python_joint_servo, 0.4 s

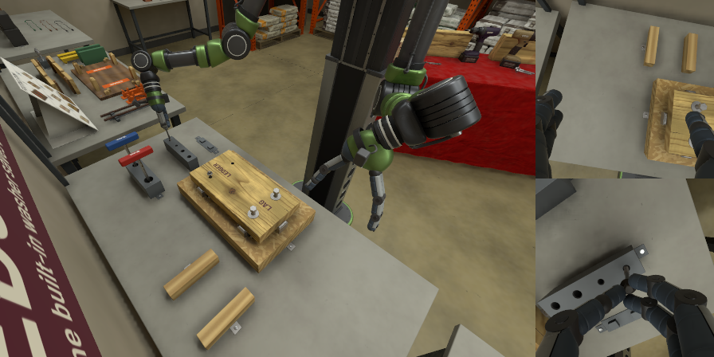R joints 36 23 62 39 -94 78, 531 -464 935, -1 0 -100, -41 -91 0, 0, tips 0 -8 144, 12 13 146, -12 5 145. L joints 28 1 121 50 -107 79, 509 327 1133, 47 4 -88, 9 -100 0, 126, tips 0 75 145, 12 -73 147, -12 -74 147. Torso joints 812. Base. Camera 834 429 1525, -49 -47 -73, -71 71 2
right.servo_j([0.630, 0.406, 1.086, 0.678, -1.648, 1.359])
right.gripper.move(0.000)
right.move_thumb(0.000, -0.008, 0.144)
right.move_index(0.012, 0.013, 0.146)
right.move_middle(-0.012, 0.005, 0.145)
left.servo_j([0.491, 0.025, 2.105, 0.877, -1.866, 1.370])
left.gripper.move(0.126)
left.move_thumb(0.000, 0.075, 0.145)
left.move_index(0.012, -0.073, 0.147)
left.move_middle(-0.012, -0.074, 0.147)
torso.move(0.812)
base.move(0.000, 0.000, 0.000)

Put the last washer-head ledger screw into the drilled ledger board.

right.servo_j([0.535, 0.300, 1.448, 0.708, -1.799, 1.579])
right.move_thumb(0.000, 0.000, 0.141)
right.move_index(0.012, 0.003, 0.143)
right.move_middle(-0.012, 0.000, 0.143)
left.move_index(0.012, -0.074, 0.146)
